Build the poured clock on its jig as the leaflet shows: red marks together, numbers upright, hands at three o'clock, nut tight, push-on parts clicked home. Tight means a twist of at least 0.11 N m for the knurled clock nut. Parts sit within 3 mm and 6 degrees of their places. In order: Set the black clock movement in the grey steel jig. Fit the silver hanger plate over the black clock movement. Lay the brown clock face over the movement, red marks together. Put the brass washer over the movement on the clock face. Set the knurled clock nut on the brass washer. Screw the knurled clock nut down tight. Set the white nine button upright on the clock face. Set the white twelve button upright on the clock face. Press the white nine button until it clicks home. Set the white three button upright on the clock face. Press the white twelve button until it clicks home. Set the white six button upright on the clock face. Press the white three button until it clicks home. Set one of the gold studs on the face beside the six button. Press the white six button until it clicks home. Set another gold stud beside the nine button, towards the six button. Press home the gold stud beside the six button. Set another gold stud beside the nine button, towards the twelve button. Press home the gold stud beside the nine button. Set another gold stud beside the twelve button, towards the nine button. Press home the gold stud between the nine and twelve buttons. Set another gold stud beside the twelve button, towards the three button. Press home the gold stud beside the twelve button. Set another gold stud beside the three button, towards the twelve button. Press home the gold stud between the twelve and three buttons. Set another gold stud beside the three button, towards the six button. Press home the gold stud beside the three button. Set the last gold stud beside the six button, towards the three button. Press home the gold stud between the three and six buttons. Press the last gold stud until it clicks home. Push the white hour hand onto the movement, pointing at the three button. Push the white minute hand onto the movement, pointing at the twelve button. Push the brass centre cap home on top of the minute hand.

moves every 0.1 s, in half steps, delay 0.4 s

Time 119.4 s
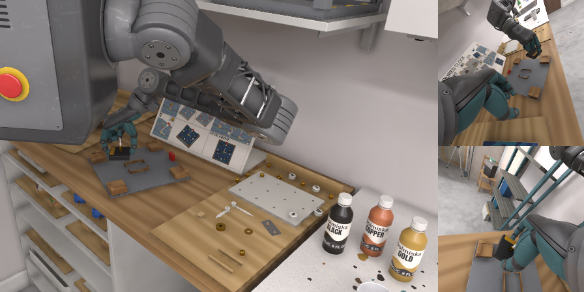C526 R436629487500600499401500489034t514512624i515577625m507545563r490543556e531579440 L393613536500600500402500518030t515476624i524431625m506431625r490460566e316562472

R511502536500480500500 L512498481500472500500
R514506545500476500500 L513500480500466500500
R516512549500472500500 L517502478500464500500
R519520554500470500500 L515504476500464500500
R518528553500470500500 L515504476500462500500
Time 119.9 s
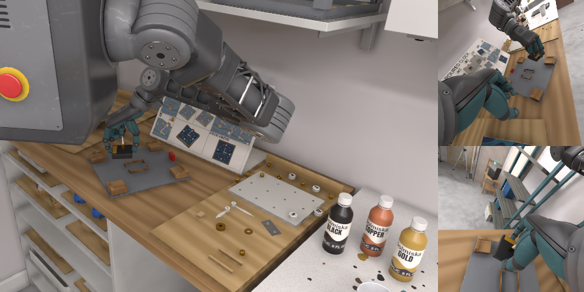C526 R437630491500600499402500482034t514512624i515577625m507545563r490543556e529579442 L394612534500600500400500506030t515476624i524431625m506431625r490460566e313562471

R514536548501474498500 L515506476500462500500
R513542540501478498500 L515508476500462500500
R510546527501484498500 L515508476500462500500
R507548518500490500500 L517508478500462500500
R503542510 L515510476500462500500
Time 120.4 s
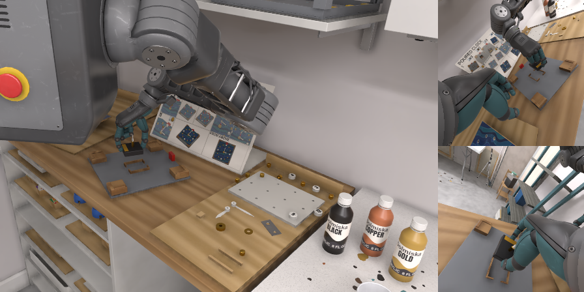C526 R441635504500600499409499458034t514512624i515577625m507545563r490543556e522579451 L398613528500600501404500473030t515476624i524431625m506431625r490460566e306562466

R502532504500498500500 L516510475500462500500e500510493
R500518500 L515510476500462500500
L517510478500462500500
L517512478500462500500
R502498501t503519498 L517512478500462500500
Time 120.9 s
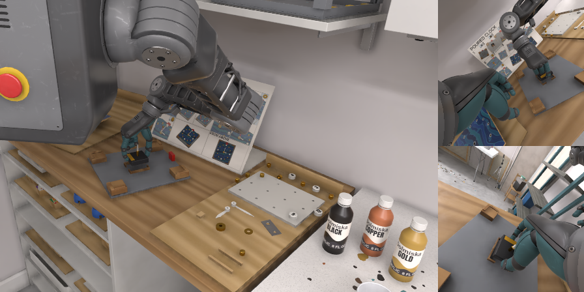C526 R443646510500600499414500449034t514512624i515577625m507545563r490543556e514581456 L402615522500600501418500443030t515476624i524431625m506431625r490460566e304565462

L515512476500462500500
L515514476500462500500
L515518476500462500500
L517518478500462500500
L517520478500462500500
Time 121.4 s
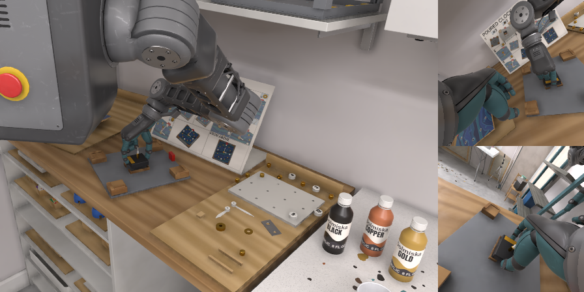C526 R443648510500600499414500449034t515512624i515577625m507545563r490543556e513581456 L406618516500600501441500419030t515476624i524431625m506431625r490460566e307570460

L515522476500462500500
L515528476500464500500
L515532476500466500500e538530496
Rt500519497i502481496 L514536481500468500500
L512536484500474500500
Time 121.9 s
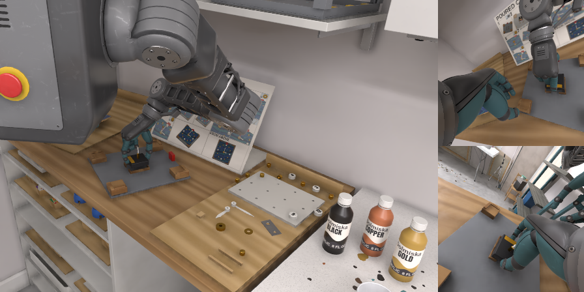C526 R443647510500600499414500449034t516512625i515577625m507545563r490543556e513581456 L410622510500600501471500404030t515476624i524431625m506431625r490460566e314579459

L508538489500482500500
L502534494500490500500
L501520498
hold
L500500500
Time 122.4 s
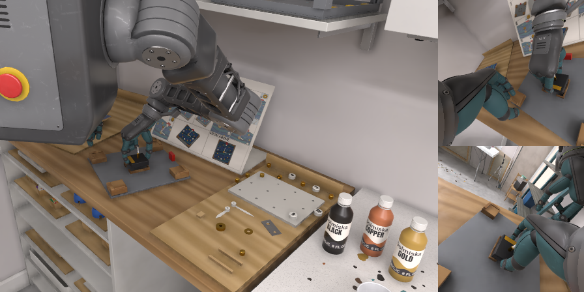C526 R443647510500600499414500449035t515512624i515577625m507545563r490543556e513581456 L414631504500600500498500400030t515476624i524431625m506431625r490460566e323587457

hold
hold
hold
hold
R497504500498500499500
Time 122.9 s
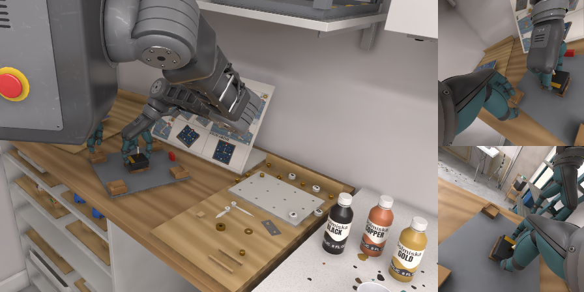C526 R443647510500600499414500449035t515512624i515577625m507545563r490543556e513581456 L414634504500600500501500400030t515476624i524431625m506431625r490460566e325589455

R496506499497498498500
R494506498497498498500
R496504499
R498506499498500499500
R500508500
R500510500
R500512500
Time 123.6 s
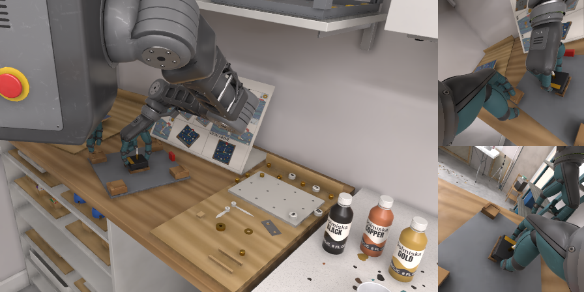C526 R443648510501600498415500448035t515512624i515577625m507545563r490543556e511581456 L414634504500600500501500400030t515476624i524431625m506431625r490460566e324589455

R500510500
R500508500
hold
R500502500
hold
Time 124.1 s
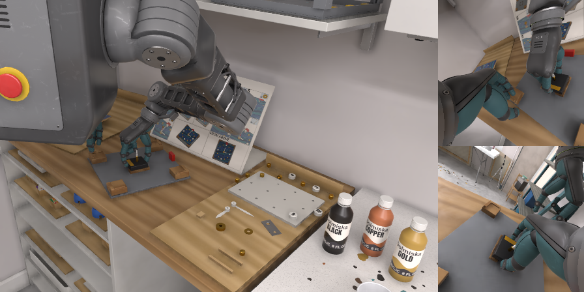C526 R442651510502600497415500448035t515512624i515577625m507545563r490543556e510582457 L414634504500600500501500400030t515476624i524431625m506431625r490460566e324589455

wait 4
R500502500t500510499i501491499
Rt500501500i500499500
Rt500498500i500502500
R500498500t500496500i500504500
R500486500t500492500i500510500m500499503r500499502
R501468498500502500500i500510500m500499507r500498506
R506448495500506500500t500498500i500506500m500498508r500497507
R514436491500512500500m500499507r500498506
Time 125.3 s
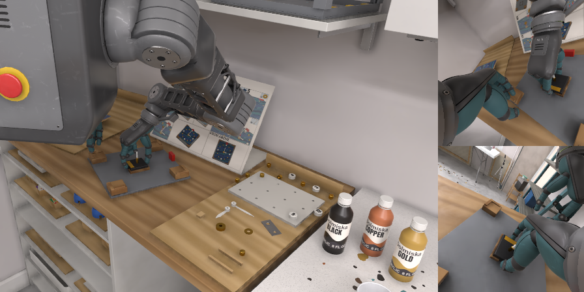C526 R442652510502600497415500448038t515509624i515579625m507545563r490543556e509582457 L414634504500600500501500400030t515476624i524431625m506431625r490460566e324589455

R526434482500522500500t500503500m500500505r500499504e561480476
R534440475499530502500r500500503e572478464
R535458474499532502500
R530474477500530500500
R523488482500522500500 L500500500
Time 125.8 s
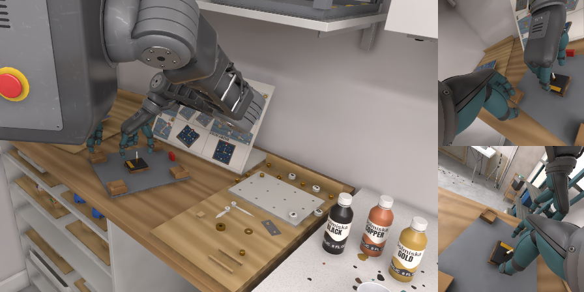C526 R444641508502600498412500453046t515504624i515588625m507543572r490540563e515580455 L414634504500600500501500400030t515476624i524431625m506431625r490460566e324589455

R517494488500516500500
R509500494
hold
hold
R500500500
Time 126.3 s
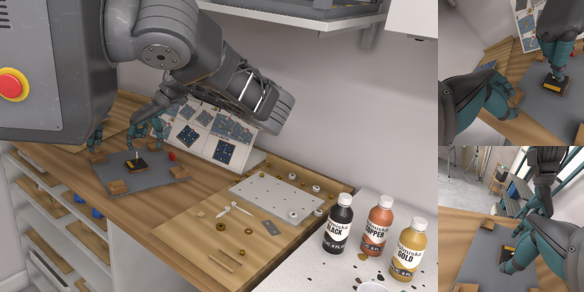C526 R452632503501600497403500476045t515506624i515588625m507544574r490540566e530576446 L414634504501600500501500400030t515476624i524431625m506431625r490460566e324589455

hold
Rt500498500i500502500
Rt500493500i500508500
Rt500486500i500514500
Rt501484499i501515499
hold
Rt500495499
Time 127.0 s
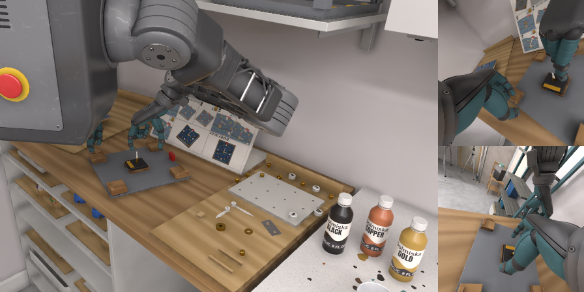C526 R452632502501600497402500478046t515506624i515588625m507544574r490540566e531576444 L414634504500600500501500400030t515476624i524431625m506431625r490460566e325589455

hold
hold
R508498496500508500500t500505501i499495501
R516496489500514500500t500513501i499488501
R527498480500524500500t500514501i500488500
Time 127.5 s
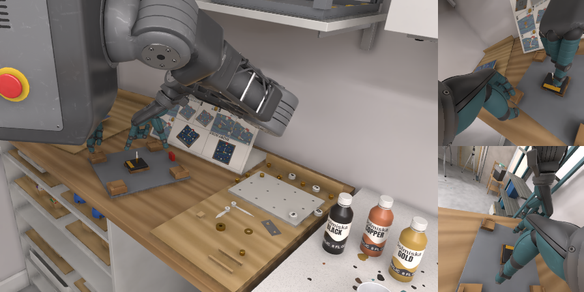C526 R452632502501600497402500478071t515488623i516604624m507544574r490540566e531576444 L414634504500600500501500400030t515476624i524431625m506431625r490460566e325589455

R534500475500532500500t500511500
R544500468500542500500t500506497i500492489
R550500463500548500500t500508492i500488482
R556500459500552500500t501512483i501489484
R557502458502552501500i502490491
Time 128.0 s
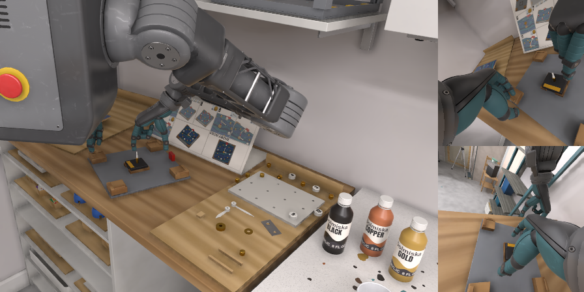C526 R457632498500600497400500494050t515502625i515590625m507544574r490540566e537574437 L414634504500600500501500400030t515476624i524431625m506431625r490460566e324589455

R557502458502552501500t501510489i501496498
R557502458500554500500t500503496i501495500
R557502458500554500500t500503499i500497500
R556504459500552500500i500499500
R550504463500548500500t500505499i500496499m500500499r500500499
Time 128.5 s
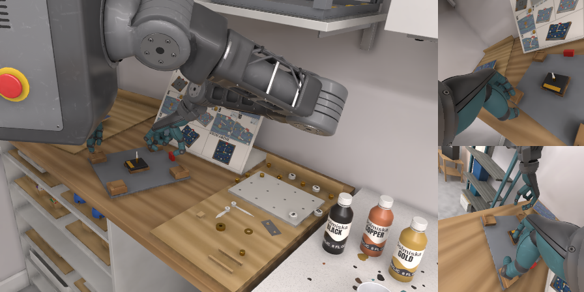C526 R469632489499600498406500533029t516515609i517575608m507544574r490540566e549564422 L414634504501600500501500400030t515476624i524431625m506431625r490460566e324589455

R545504466500544500500t500501500i500498500m499500500r501500500
R540504470500538500500t500504499i501495499m500500499r500500499
R536502472500536500500t501501500i500502500m500500501r500500501
R535502474500534500500t500501500m500500501
R538504473500534500500
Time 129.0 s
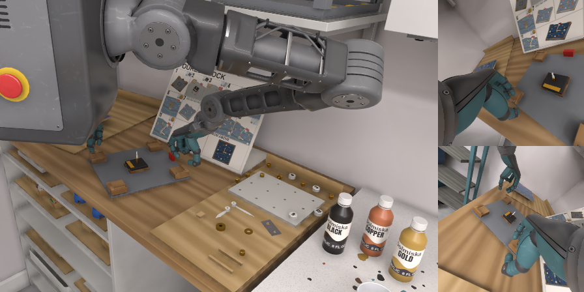C526 R483633479499600499430500571021t516521606i517571607m507544573r490540565e558545408 L414634504501600500501500400030t515476624i524431625m506431625r490460566e324589455

R542506471500538500500
R546506469500544500500
R554512468500550500500
R561518468501552498500
R562520467501554498500
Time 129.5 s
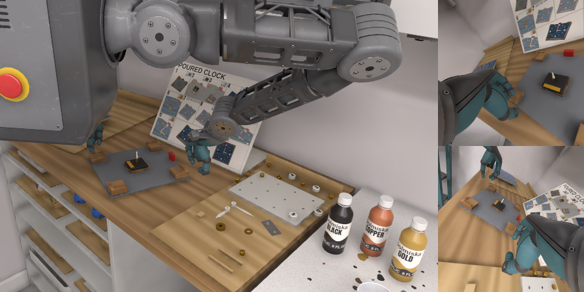C526 R492633471498600499455500589020t517522606i517572607m506544574r490540566e560530405 L414634504501600500501500400030t515476624i524431625m506431625r490460566e324589455

R564518465500554500500
R563516462500554500500
R560516460500554500500
R557514458500554500500
R555512456498554499500
